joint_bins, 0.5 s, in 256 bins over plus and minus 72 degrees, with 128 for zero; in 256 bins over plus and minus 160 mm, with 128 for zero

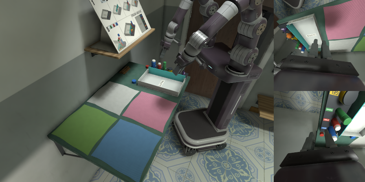R joints -2 16 8 132 -33 11 52, 401 -198 122, 26 -9 -96, 32 95 0, 36. L joints 12 13 9 110 30 47 -96, 441 188 216, 16 -34 -93, 90 45 -1, 15. Torso joints 662. Base. Camera 794 890 704, -13 -76 -64, -98 18 -1

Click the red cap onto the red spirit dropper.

143 142 116 126 198 126 21 98 128 128 128 128 128 128 128 41 128 128 128 128
